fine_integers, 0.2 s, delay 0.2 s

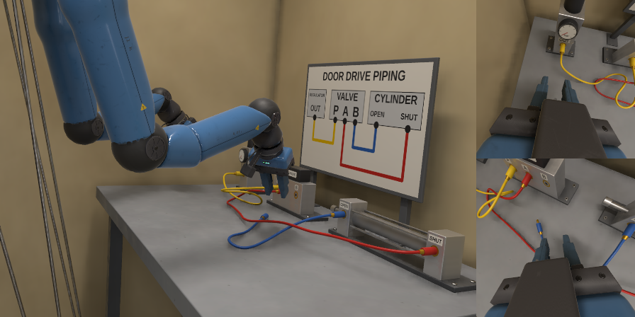R 592 15 97, 43 36 -83, 62 -78 -2, 30. L 572 469 128, 69 -1 -73, -2 -100 -1, 30. Base. Camera -22 -1037 321, 43 89 -13, 90 -42 7
59179,1455,9689,-26616,-9166,-8093,2962,57186,46881,12788,-29186,299,-11587,3038,0,0,0

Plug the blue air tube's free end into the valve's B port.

58966,6993,7029,-25570,-10493,-8575,2962,57183,46876,12802,-29187,303,-11592,3038,5,0,0
